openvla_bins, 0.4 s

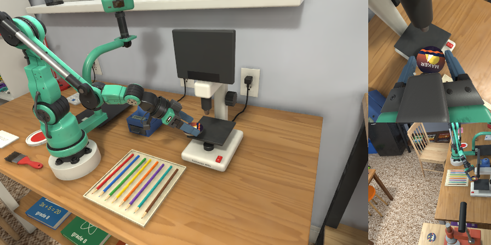R 20 7 639, 78 41 47, 23 52 -83, 57. Camera 485, -10 -83 -55

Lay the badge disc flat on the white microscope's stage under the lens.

152 132 137 128 128 128 156
